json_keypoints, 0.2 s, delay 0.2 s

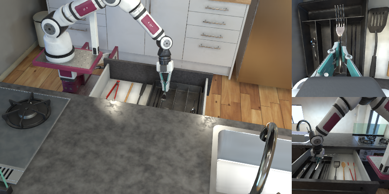R 369 630 802, 31 14 -94, -2 -99 -16, 7. Camera 1664 769 1803, -76 -14 -64, -21 98 3
{"arm": {"points": [332.5, 613.0, 915.0, 369.5, 643.4, 804.1, 368.9, 616.7, 799.9]}}

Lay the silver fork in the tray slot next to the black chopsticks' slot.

{"arm": {"points": [305.2, 629.8, 879.7, 345.1, 655.0, 768.9, 345.1, 635.2, 766.1]}}
